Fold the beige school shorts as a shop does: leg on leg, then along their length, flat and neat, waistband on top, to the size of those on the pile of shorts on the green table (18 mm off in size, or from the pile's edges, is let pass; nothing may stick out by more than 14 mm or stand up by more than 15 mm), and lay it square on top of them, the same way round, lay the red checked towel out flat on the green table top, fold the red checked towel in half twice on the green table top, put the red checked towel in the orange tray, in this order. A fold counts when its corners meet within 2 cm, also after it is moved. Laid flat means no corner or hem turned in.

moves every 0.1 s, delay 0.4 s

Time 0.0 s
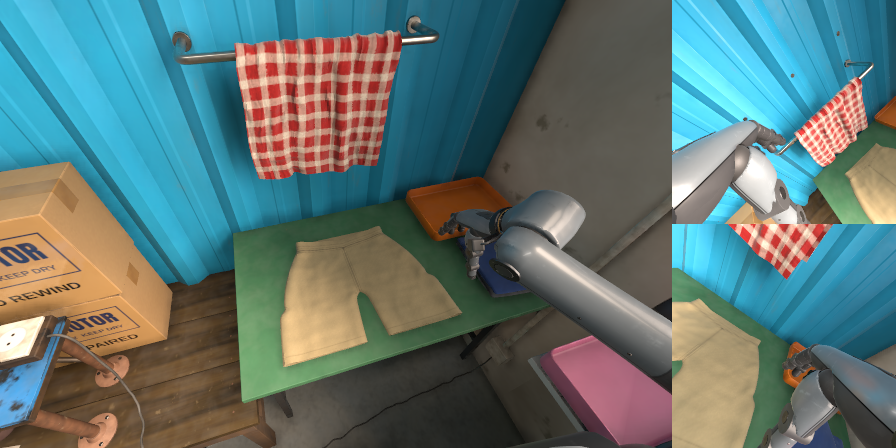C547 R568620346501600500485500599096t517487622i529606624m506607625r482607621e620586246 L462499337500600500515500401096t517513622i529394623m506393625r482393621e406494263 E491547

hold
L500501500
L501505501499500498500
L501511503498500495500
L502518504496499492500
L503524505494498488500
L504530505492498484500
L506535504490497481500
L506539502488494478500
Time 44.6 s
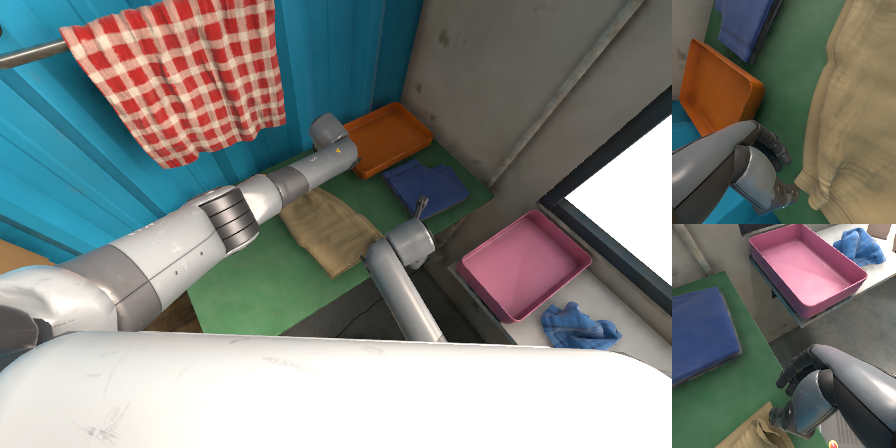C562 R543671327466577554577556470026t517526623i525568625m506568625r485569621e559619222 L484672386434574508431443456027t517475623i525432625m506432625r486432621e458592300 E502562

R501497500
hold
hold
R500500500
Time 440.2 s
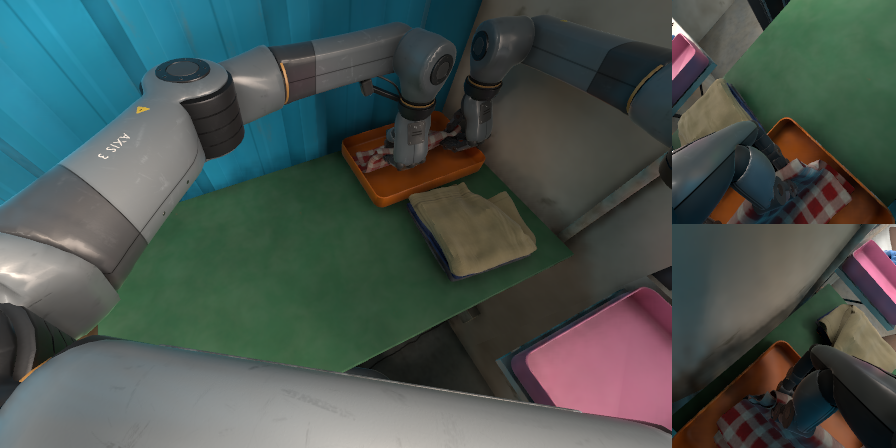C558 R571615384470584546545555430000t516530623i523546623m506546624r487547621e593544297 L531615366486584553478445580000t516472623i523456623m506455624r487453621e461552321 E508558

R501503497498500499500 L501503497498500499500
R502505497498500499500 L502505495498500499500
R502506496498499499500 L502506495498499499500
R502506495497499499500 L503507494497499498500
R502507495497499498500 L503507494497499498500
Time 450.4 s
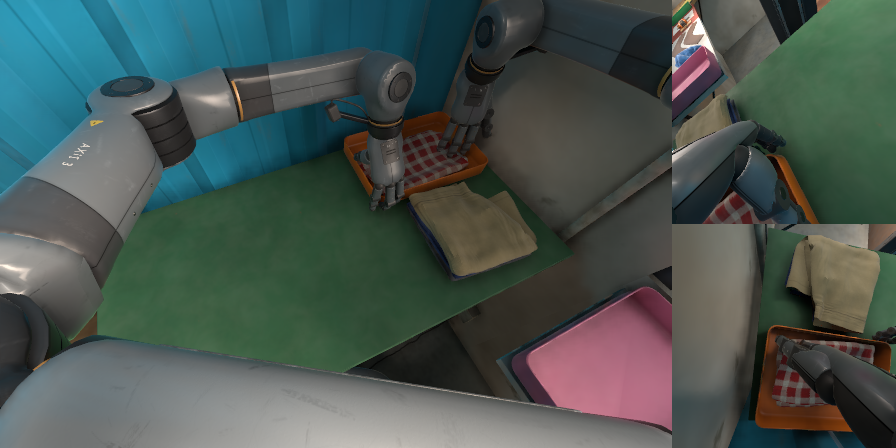C558 R575603394513564576490577437029t565599577i533639601m506649605r479639602e596537295 L518620353483591539463458583096t517513622i529396624m506393625r482393621e443557322 E508558

Rt481489506m500465448r504447443
Rt489490501
Rt497491498m500500493
Rt497491495i500497501m500501494r500501494
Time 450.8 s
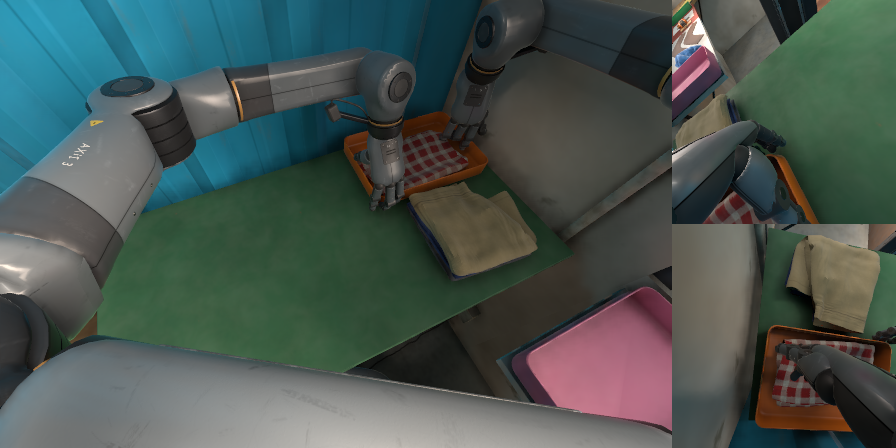C558 R575603394513564576490577437000t556589589i531624613m506574621r484589620e596537295 L518620353483591539463458583096t517513622i529396624m506393625r482393621e443557322 E508558

R500500500500498500500
R499500500499495499500t498496500
R499501501498493499500
R498502501498491499500
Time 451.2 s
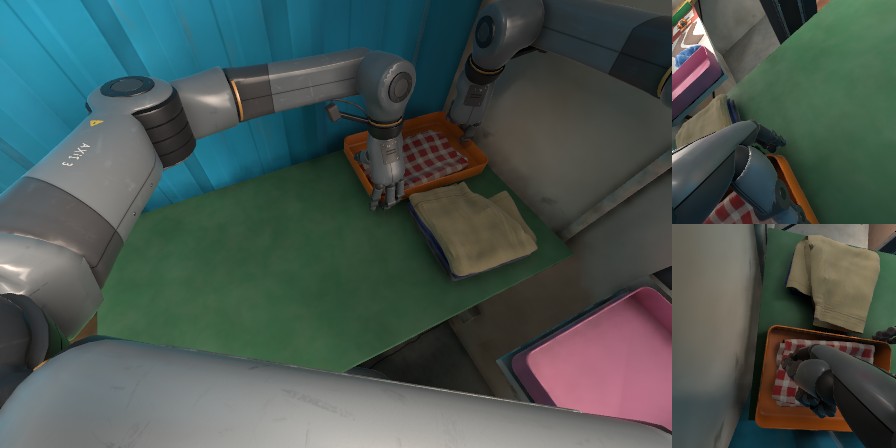C558 R575603394513564576490577437000t537586597i530612620m506540569r487536564e596537295 L518620353483591539463458583096t517513622i529396624m506393625r482393621e443557322 E508558

R498503501498490499500
R498503501498489498500
R497504501498488498500
R497505500498488498500
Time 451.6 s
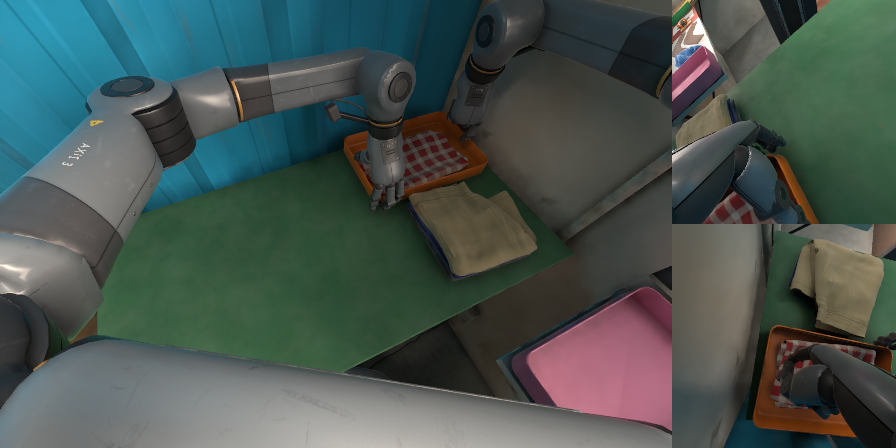C558 R575603394508565575495576435000t535578595i530610620m506541564r487537559e596538295 L518620353483591539463458583096t517513622i529396624m506393625r482393621e443557322 E508558

R498505500498487498500
R498506500498487498500
R497507500497487498500
R496507499497486498500
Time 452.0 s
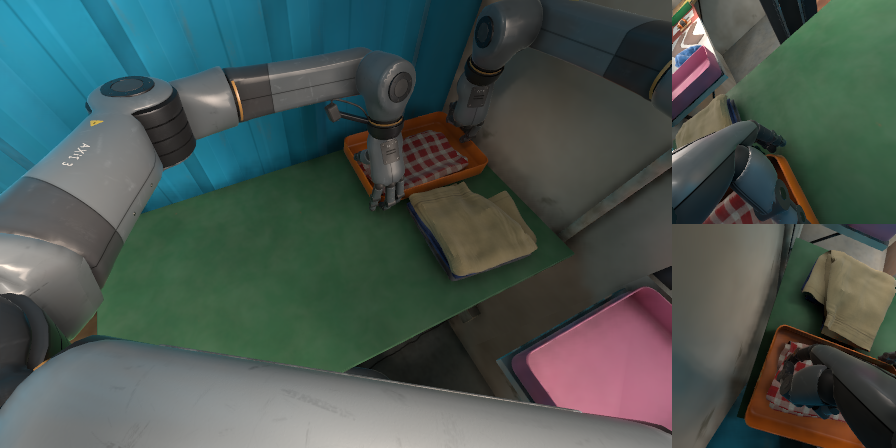C558 R574605394497567574508574433000t535578595i530610620m506541564r487537559e595539296 L518620353483591539463458583096t517513622i529396624m506393625r482393621e443557322 E508558

R497507499498486498500
R498507498498487498500
R498508498498489499500
R498508498498491499500
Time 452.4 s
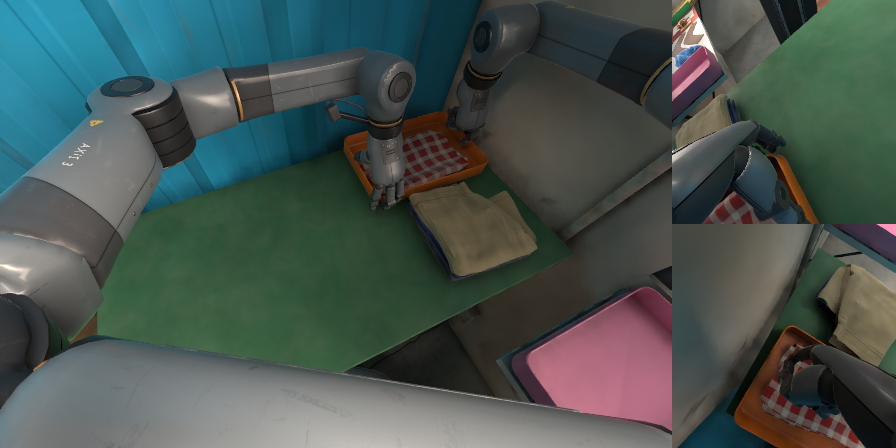C558 R572608394485570569523571433000t535578595i530610620m506541564r487537559e594541297 L518620353483591539463458583096t517513622i529396624m506393625r482393621e443557322 E508558

R498507499499494499500
R499506500499497499500
R501507500
R501506500500500500500
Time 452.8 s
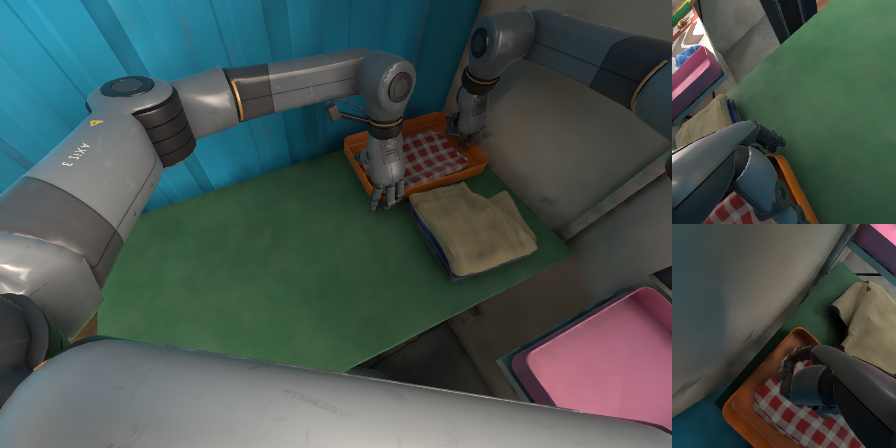C558 R571611394474573563538568437000t535578595i530610620m506541564r487537559e593543297 L518620353483591539463458583096t517513622i529396624m506393625r482393621e443557322 E508558

R500504500
R500502500
hold
hold
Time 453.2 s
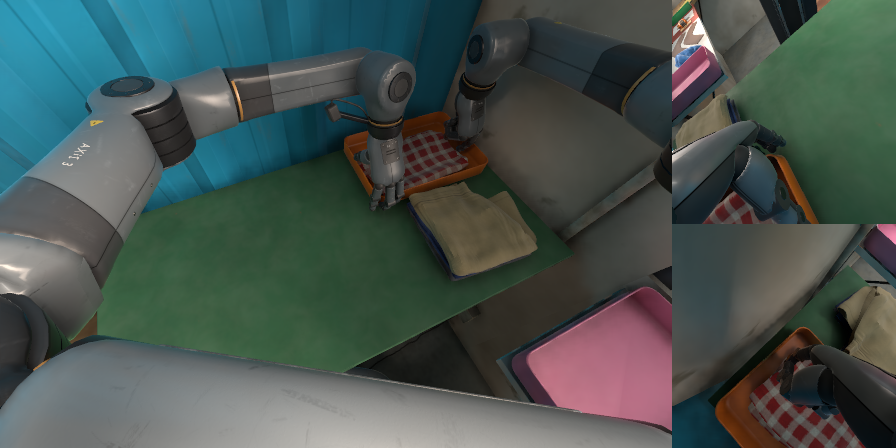C558 R570615393471575560543566438000t535578595i530610620m506541564r487537559e593544298 L518620353483591539463458583096t517513622i529396624m506393625r482393621e443557322 E508558

R500501499
R500502499
R501503500
R500503500
R500503500
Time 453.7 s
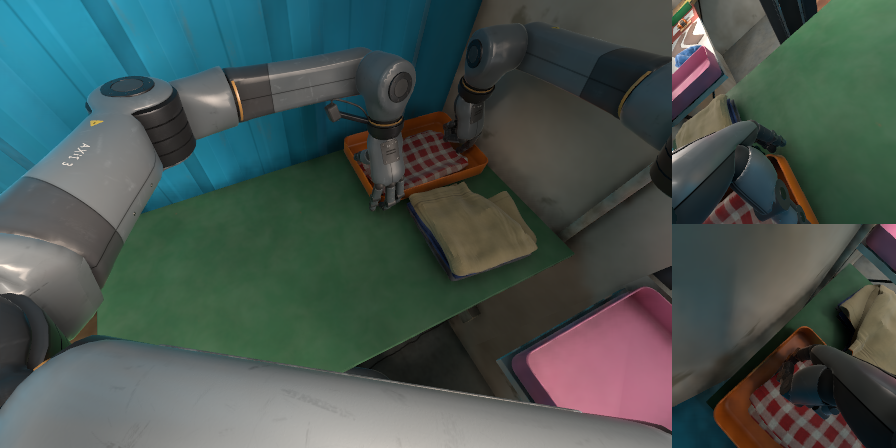C558 R570616393471574560543566438000t535578595i530610620m506541564r487537559e592545298 L518620353483591539463458583096t517513622i529396624m506393625r482393621e443557322 E508558

R500503500
R500503500
R500503500
R500503500
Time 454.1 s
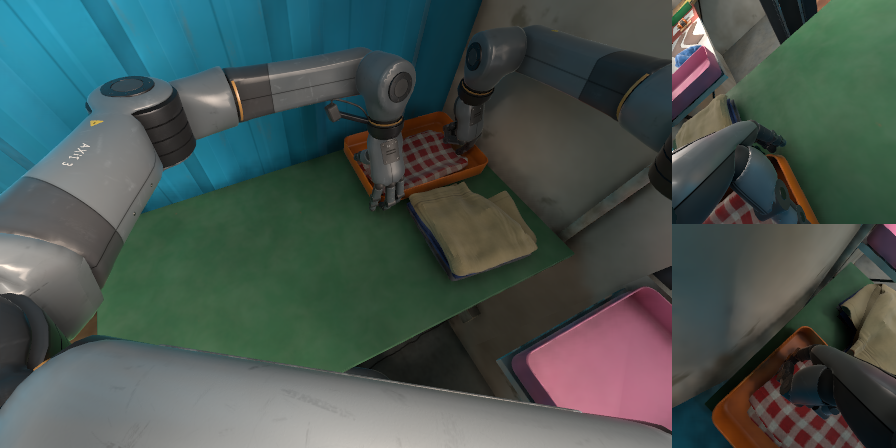C558 R570617393471574560542566438000t535578595i530610620m506541564r487537559e592546298 L518620353483591539463458583096t517513622i529396624m506393625r482393621e443557322 E508558

Ri500501500
hold
Ri500502500
hold
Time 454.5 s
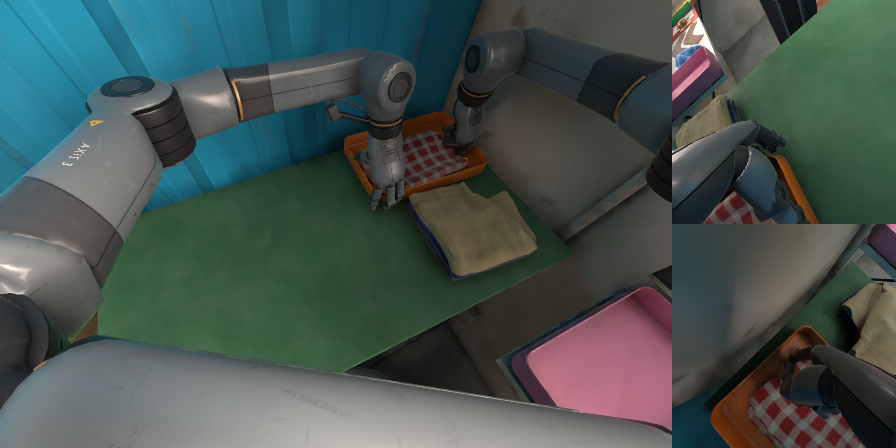C558 R571618393471575560543566438000t535578595i529609621m506541564r487537559e592546298 L518620353483591539463458583096t517513622i529396624m506393625r482393621e443557322 E508558

R500500500
R500498500i500503499
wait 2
R501499498
hold
R501500498
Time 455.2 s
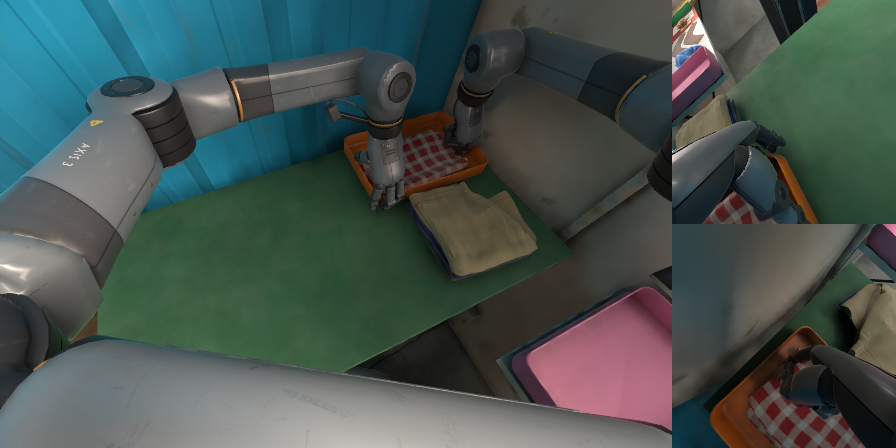C558 R571618393471575560543566438000t535578595i529610621m506541564r487537559e592546298 L518620353483591539463458583096t517513622i529396624m506393625r482393621e443557322 E508558

R501500498i500499500
R501500497
R501500497
R501500498
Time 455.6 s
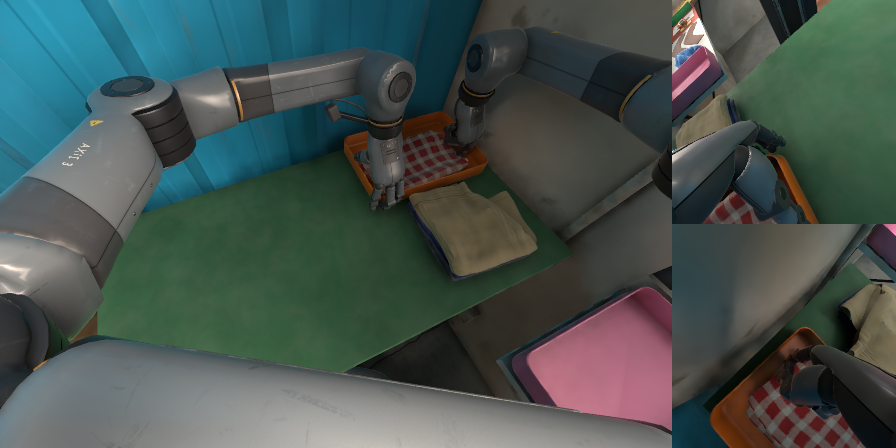C558 R571617393471574560543566438000t535578595i530611620m506541564r487537559e593546297 L518620353483591539463458583096t517513622i529396624m506393625r482393621e443557322 E508558

hold
R500500499
hold
hold
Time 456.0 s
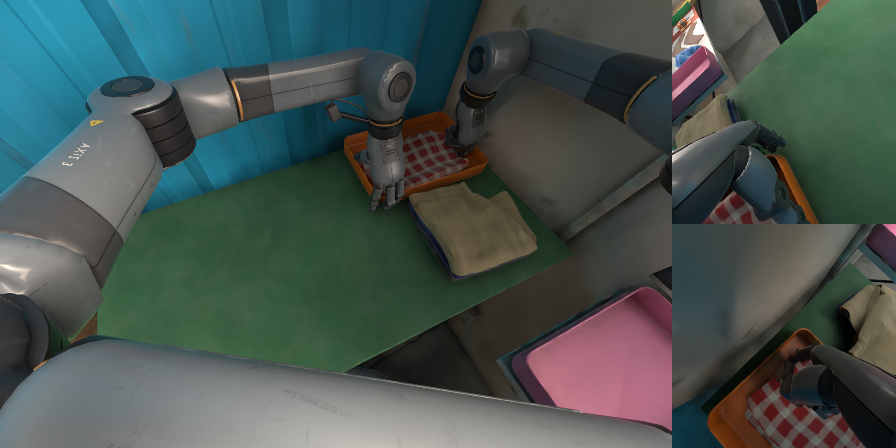C558 R571617392471574560543566438000t535578595i530610621m506541564r487537559e594545297 L518620353483591539463458583096t517513622i529396624m506393625r482393621e443557322 E508558

hold
R501501500
hold
R500500499
R501500498
R501500498
R501500498
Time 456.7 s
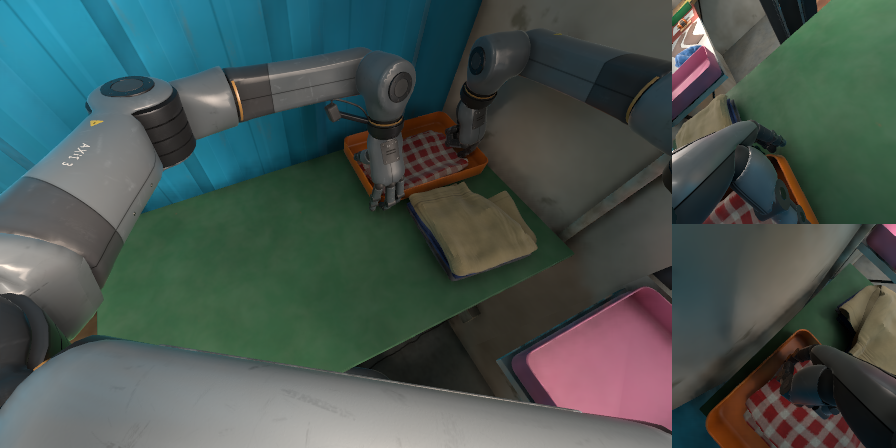C558 R572618391471574560543566438000t535578595i530610621m506541564r487537559e595545296 L518620353483591539463458583096t517513622i529396624m506393625r482393621e443557322 E508558

R501500497
hold
R500500498
hold
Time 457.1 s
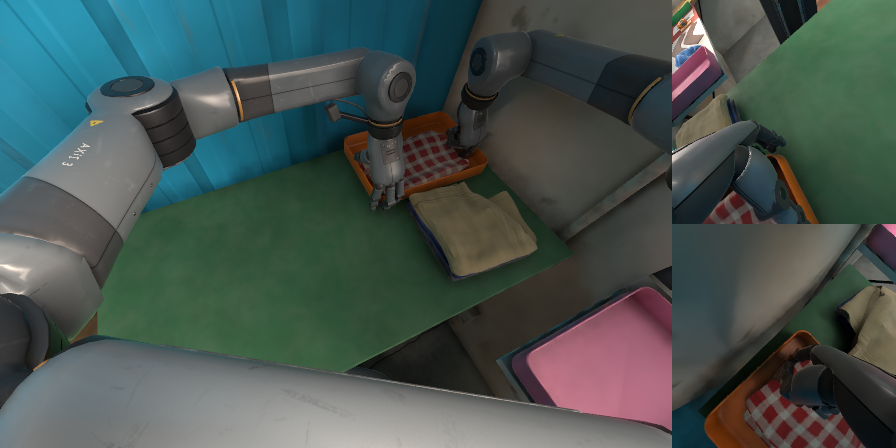C558 R572618391471574560543566438000t535578595i529610621m506541564r487537559e595545296 L518620353483591539463458583096t517513622i529396624m506393625r482393621e443557322 E508558

hold
hold
R500497501
R500494501
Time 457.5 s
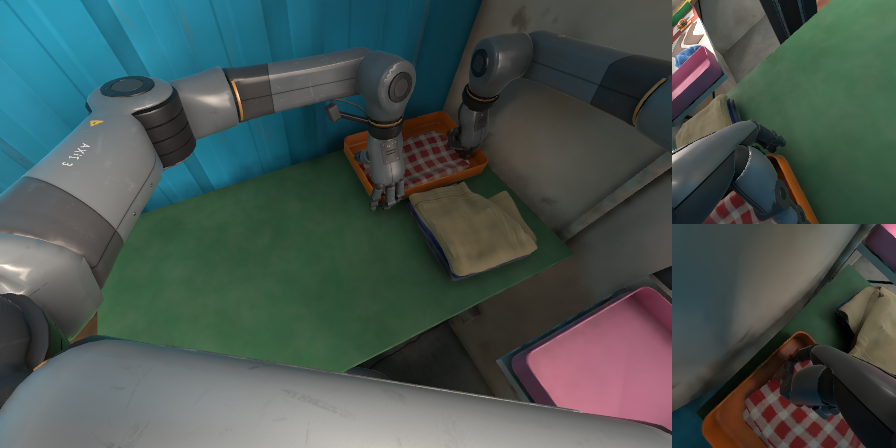C558 R572618390471574560543566438000t535578595i529610621m506541564r487537559e596545295 L518620353483591539463458583096t517513622i529396624m506393625r482393621e443557322 E508558

R500492502
R500491503
R499493504501500500500
R498495504502500500500
R498497505502499501500
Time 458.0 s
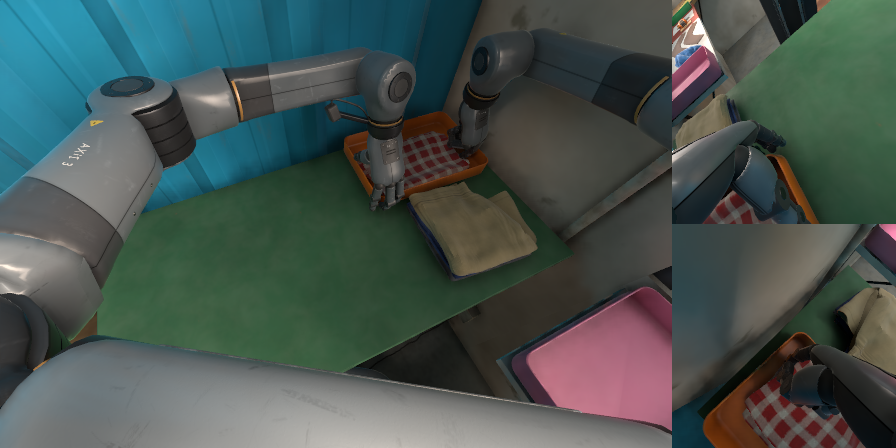C558 R572617390471574560543566438000t535578595i530610621m506541564r487537559e596544295 L518620353483591539463458583096t517513622i529396624m506393625r482393621e443557322 E508558

R498497507503499501500
R497497508504499501500
R496497509504499501500
R495498511503499501500
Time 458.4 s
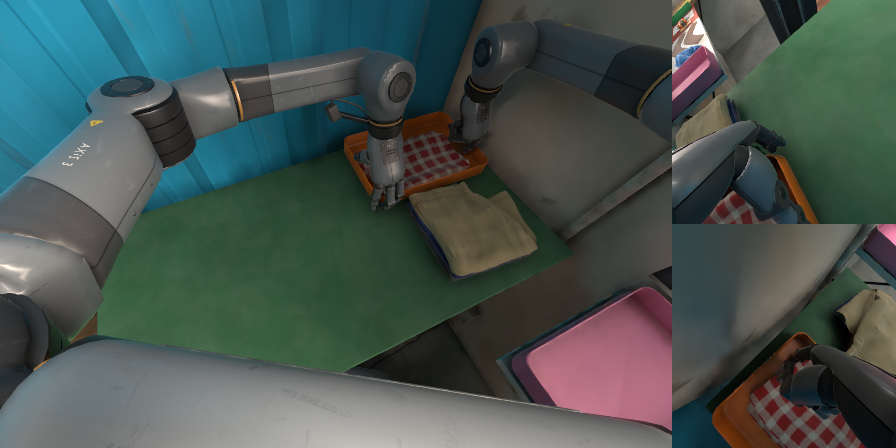C558 R572613391471574561543567439000t535578595i530610621m506541564r487537559e596543296 L518620353483591539463458583096t517513622i529396624m506393625r482393621e443557322 E508558

R495498511503499501500
R496498510504499501500
R496499510504499501500
R496499510504500501500
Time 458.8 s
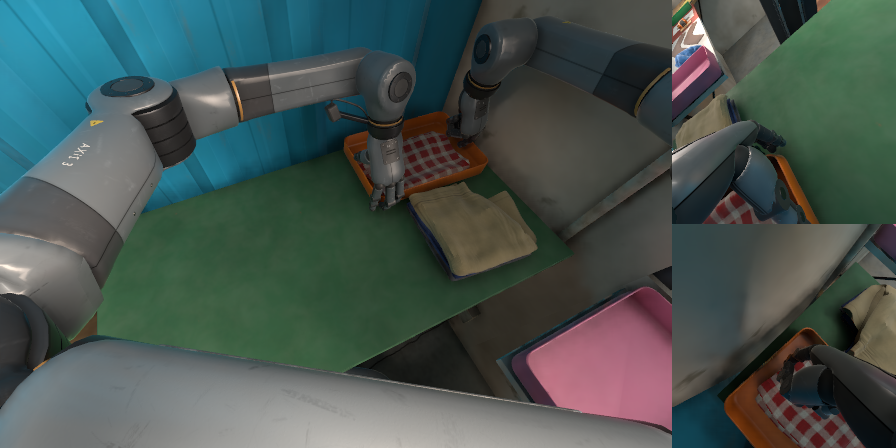C558 R571612395469570564542571444000t535578595i530610621m506541564r487537559e595544296 L518620353483591539463458583096t517513622i529396624m506393625r482393621e443557322 E508558

R496500510504500501500
R496500509504500501500
R496500509503500501500
R496501508503499501500
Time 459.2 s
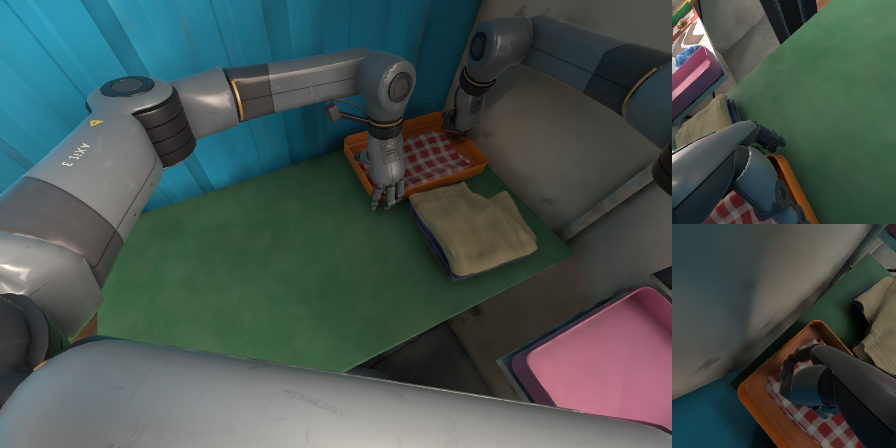C558 R569611400467566567542574448000t535578595i530610621m506541564r487537559e592545298 L518620353483591539463458583096t517513622i529396624m506393625r482393621e443557322 E508558

R497502506503499501500
R498502505503500501500
R499502505
R499504503
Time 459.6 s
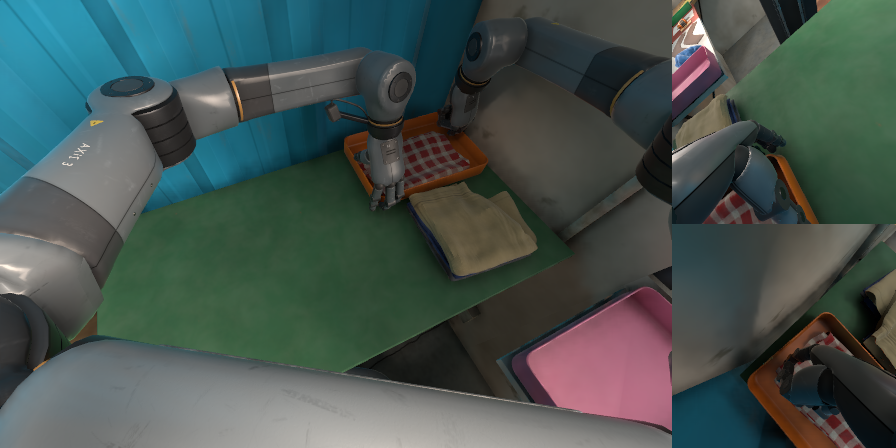C558 R567611404466562571541578452000t535578595i530610621m506541564r487537559e590547299 L518620353483591539463458583096t517513622i529396624m506393625r482393621e443557322 E508558

R498505502
R499504501
hold
hold
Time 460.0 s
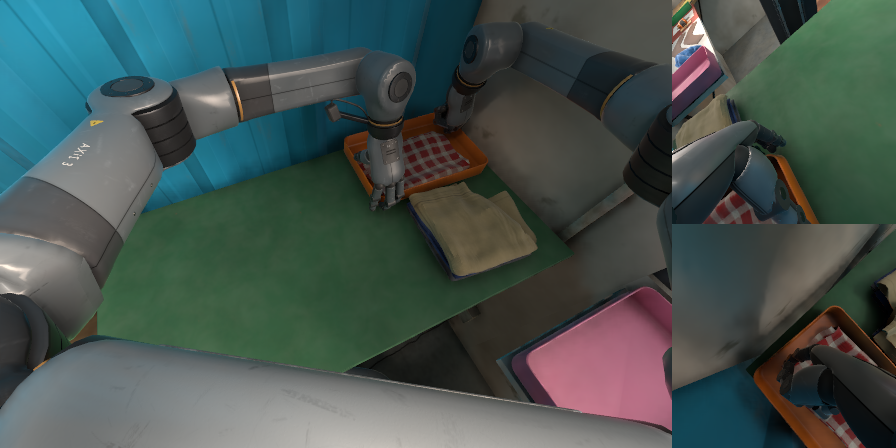C558 R566612407465559573540580455000t535578595i530610621m506541564r487537559e589548300 L518620353483591539463458583096t517513622i529396624m506393625r482393621e443557322 E508558

hold
R500501500
R499503500
R499504500
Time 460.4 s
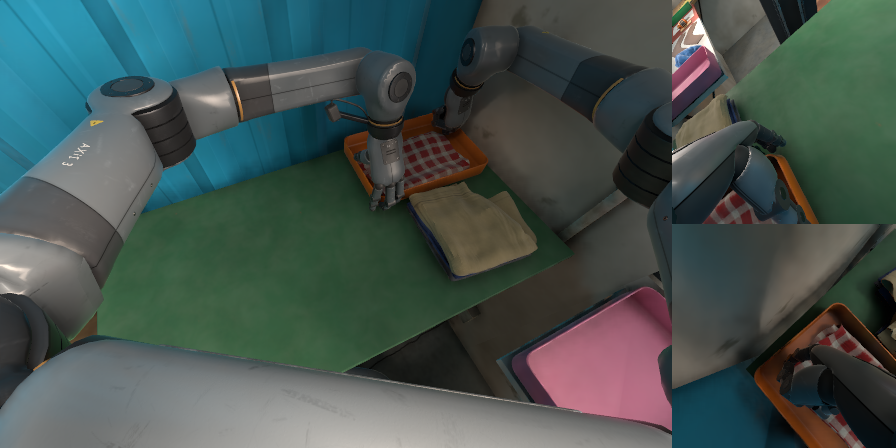C558 R565614408465559573540580455000t535578595i530610621m506541564r487537559e587549300 L518620353483591539463458583096t517513622i529396624m506393625r482393621e443557322 E508558

R500504500
R500503500
hold
hold
hold
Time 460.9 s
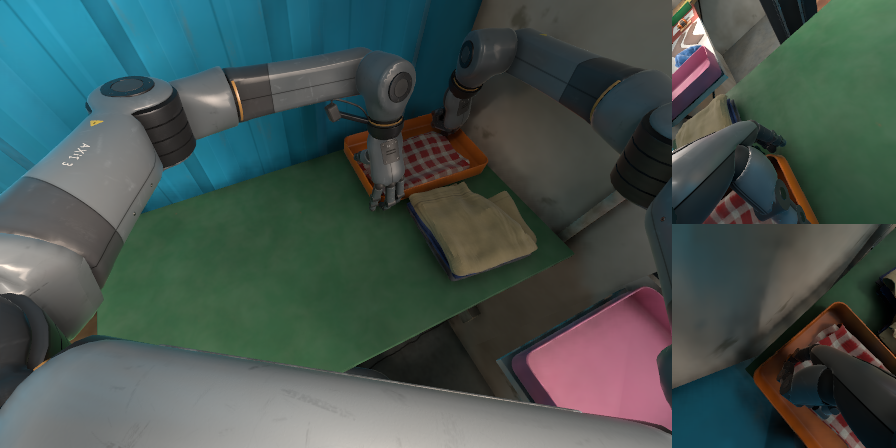C558 R565615408465559573540580455000t535578595i530610621m506541564r487537559e587550300 L518620353483591539463458583096t517513622i529396624m506393625r482393621e443557322 E508558

R500501500
hold
R499501499
hold
R500501500
hold
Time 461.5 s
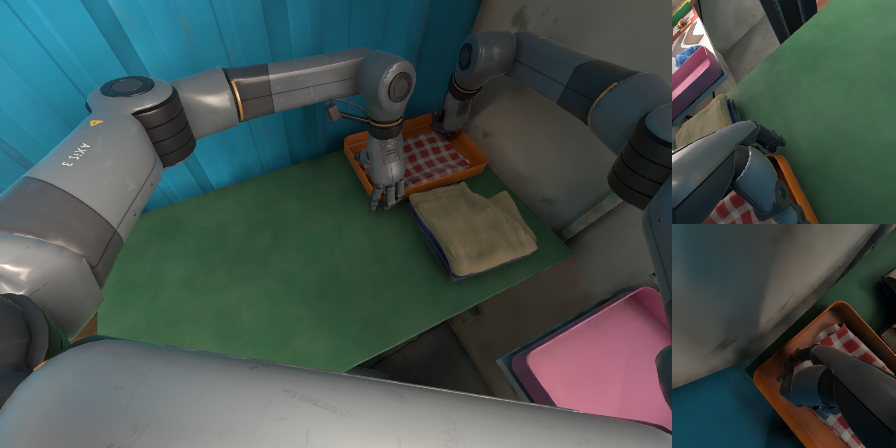C558 R565616408465559573540580455000t535578595i530610621m506541564r487537559e587550300 L518620353483591539463458583096t517513622i529396624m506393625r482393621e443557322 E508558

hold
R500500501
R499500502
R499500502
R499500502i500502499
R499500502
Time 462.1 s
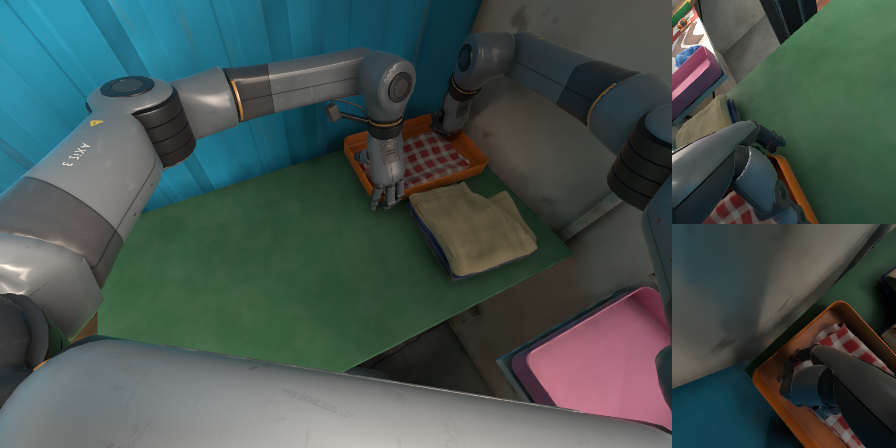C558 R565616408465559573541580455000t535578595i529609621m506541564r487537559e587551301 L518620353483591539463458583096t517513622i529396624m506393625r482393621e443557322 E508558

R499500502
R499500502i500501500
R499500502
hold
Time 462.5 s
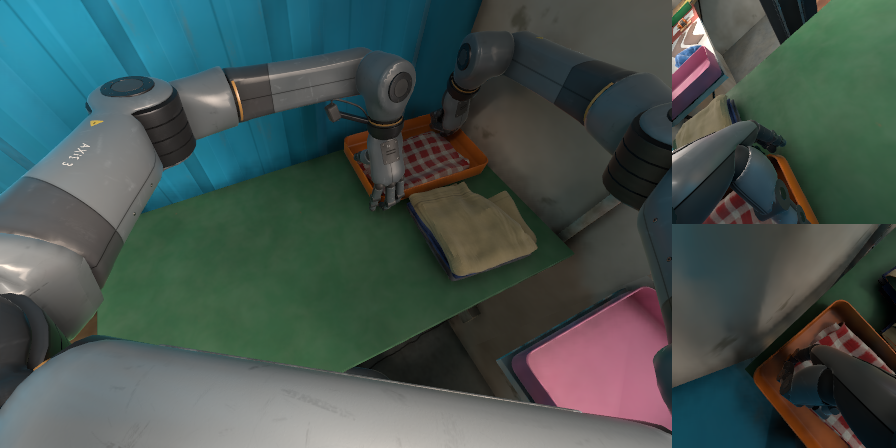C558 R565616408465559573541580455000t535578595i529610621m506541564r487537559e586551301 L518620353483591539463458583096t517513622i529396624m506393625r482393621e443557322 E508558

hold
hold
R500497500
R500493499
